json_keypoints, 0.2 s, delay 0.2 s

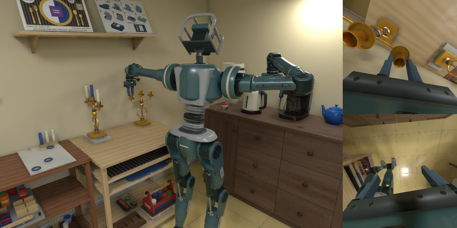R 299 -335 409, 0 0 -100, 0 -100 0, 110. L 157 781 294, 0 0 -100, -99 -13 0, 36. Base. Camera -1143 -745 696, 74 61 -28, 63 -77 -2
{"right": {"points": [299.2, -335.2, 529.1, 299.2, -269.7, 409.4, 299.2, -399.7, 408.9]}, "left": {"points": [157.5, 781.0, 413.6, 129.8, 777.5, 293.6, 185.0, 784.5, 293.5]}, "base": [0.0, 0.0, 0.000]}

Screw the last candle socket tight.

{"right": {"points": [299.5, -335.5, 529.2, 299.5, -270.1, 409.4, 299.6, -400.1, 408.9]}, "left": {"points": [157.8, 780.8, 413.8, 143.5, 756.7, 293.9, 171.7, 804.6, 293.8]}, "base": [0.1, -0.1, 0.000]}
